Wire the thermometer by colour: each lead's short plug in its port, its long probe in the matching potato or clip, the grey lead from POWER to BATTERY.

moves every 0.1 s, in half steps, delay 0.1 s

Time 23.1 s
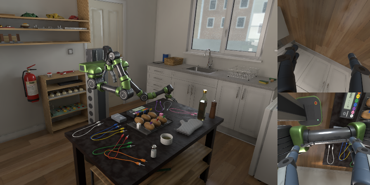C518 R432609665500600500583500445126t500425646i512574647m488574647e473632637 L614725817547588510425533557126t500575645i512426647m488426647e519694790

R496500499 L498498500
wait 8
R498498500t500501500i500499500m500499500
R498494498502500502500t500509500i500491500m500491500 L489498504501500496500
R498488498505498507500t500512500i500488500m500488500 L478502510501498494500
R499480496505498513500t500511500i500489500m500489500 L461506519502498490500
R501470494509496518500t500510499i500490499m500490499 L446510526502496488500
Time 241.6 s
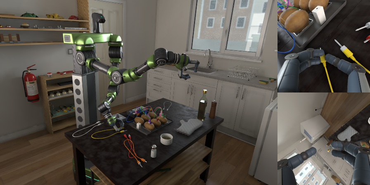C518 R579560521568569525427567515033t500474629i512524631m488525631e468574557 L468694594574565515488535407005t500511630i512493631m488487631e439642687

Lt500485490i500508494m500512494
Lt500480484i500512490m500518490
Lt500483486i500512491m500520488
Lt500484488i500509494m500521488
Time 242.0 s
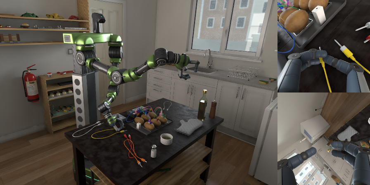C518 R579560521568569525427567515033t500474629i512524631m488525631e468574557 L468694594574565515488535407000t500505626i512499626m488486631e439642687

Lt500485490
hold
Lm500522487
hold
L499500504
L499488504496500499500
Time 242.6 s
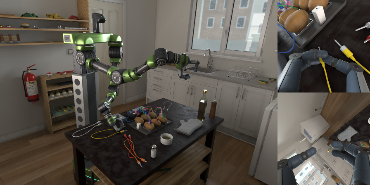C518 R579560521568569525427567515033t500474629i512524631m488525631e468574557 L468694594574565515488535407000t500505626i512500626m488486631e439642687

L500472502492500498500
L500450500488498500500t500486491i500507496m500521487
L500432502484496499500t500490494i500504498m500519489
L499408506477496501500t500493497i500502499m500516491
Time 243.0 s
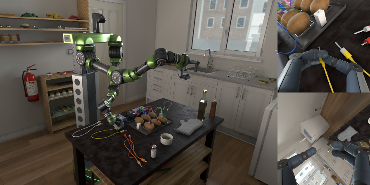C518 R579560520568569525427567515033t500474629i512524631m488525631e468574557 L468690594574566513489531406000t500505626i512500626m488486631e439643689

L500388510471494502500t500496499i500499500m500514492
L508374520467492510500t500495497i500500499
L516372532468490518500t500492495i500503498m500516490
L527384546470490526500t500490493i500505496m500517489
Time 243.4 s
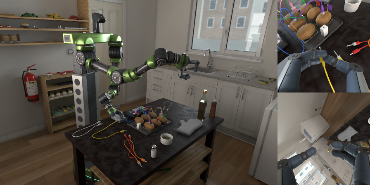C518 R579560521568569525427567515033t500474629i512524631m488525631e468574557 L469672595573569505491516402000t500506628i512498628m488486631e440644695

L535402556475488532500t500488491i500507495m500519487
L543424568482488537500t500486490i500508494m500521486
L548442575488488540500t500485489i500508494m500522485
L552460584491490543500i500508494
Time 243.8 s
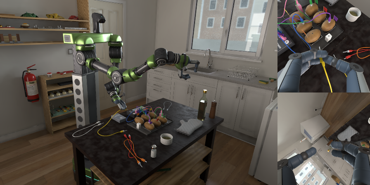C518 R579560521568569525427567515033t500474629i512524631m488525631e468574557 L474655603558581497497498400000t500506627i512500627m488486631e442645702

L557470591493490543500t500485489i500508494m500523484
L559482598495490542500t500485490
L563488601495490542500
L564492605495490542500
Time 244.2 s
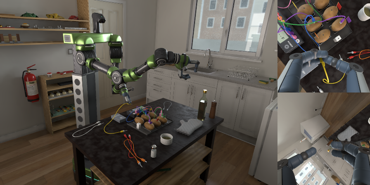C518 R579560521568569525427567515033t500474629i512524631m488525631e468574557 L483649619535593495504493400000t500505627i512501626m488486631e444646709

L568494608493488543500
L569496610491488543500
L571500613489488543500
L569508610486488540500
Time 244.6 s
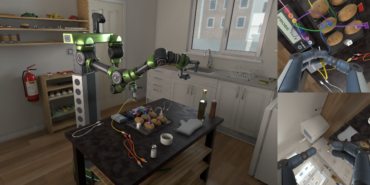C518 R579560521568569525427567515033t500474629i512524631m488525631e468574557 L494648637510599492513491401000t500505627i512501626m488486631e443646713

L566516607484488540500
L559528598482488539500t500485491m500524483
L555538591482490539500
L547552579482490539500
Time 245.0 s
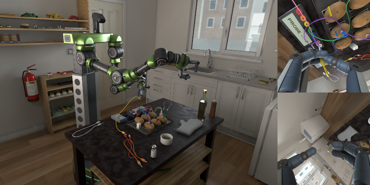C518 R579560521568569525427567515033t500474629i512524631m488525631e468574557 L505651655486597482523485404000t500505627i512501626m488486631e443646713

L541562568482488539500
L532574554486488540500
L526582544488488540500
L514582530492490537500t500488493i500507495m500523483
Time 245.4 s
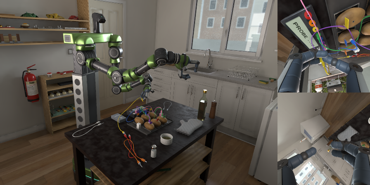C518 R579560521568569525427567515033t500474629i512524631m488525631e468574557 L512661667465588469533481408000t500505627i512501627m488486631e446646713

L509572518496492530500
L502548509498496518500
L499524504500498508500t500486491i500508494m500524481
L498506502t500489493i500506495m500522483
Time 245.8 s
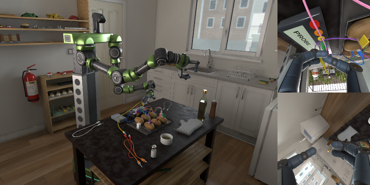C518 R579560521568569525427567515033t500474629i512524631m488525631e468574557 L514674671450579464541485410000t500505628i512501627m488486631e450646713

Lt500492497i500503497m500520485
Lt500496500i500501499m500518488
Lt500497500i500500499m500517488
Li500500499
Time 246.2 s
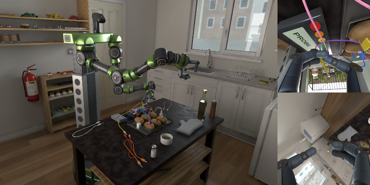C518 R579560521568569525427567515033t500474629i512524631m488525631e468574557 L514675671449578464542485410000t500506629i512500628m488486631e450646713

hold
L500500502
L504508503
L507516504
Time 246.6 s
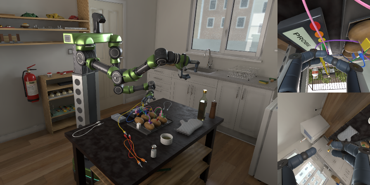C518 R579560521568569525427567515033t500474629i512524631m488525631e468574557 L514675671449578464541485410000t500507629i512499628m488487631e450646713

L509522504m500516489
L509520504
L505514505
Lt500491494i500502499m500512495
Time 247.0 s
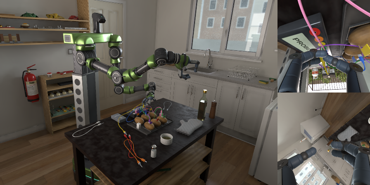C518 R579560521568569525427567515033t500474629i512524631m488525631e468574557 L516678672449578464542486410000t500507629i512499628m488487631e451646713

hold
hold
hold
L498500498
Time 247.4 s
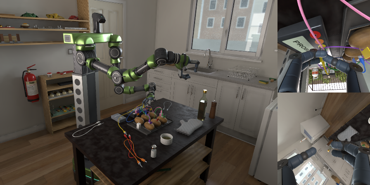C518 R579560521568569525427567515033t500474629i512524631m488525631e468574557 L516679672449578464542485410000t500506629i512499628m488486632e451646713

L494502489
L490502481
L488504481
L488506487
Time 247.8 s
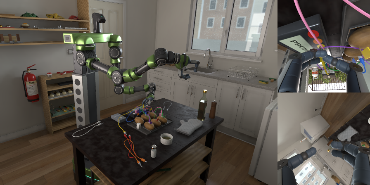C518 R579560521568569525427567515033t500474629i512524631m488525631e468574557 L515679670449578464541486410000t500506629i512499628m488486632e450646713

L491506494
L492506498
L494506501
hold
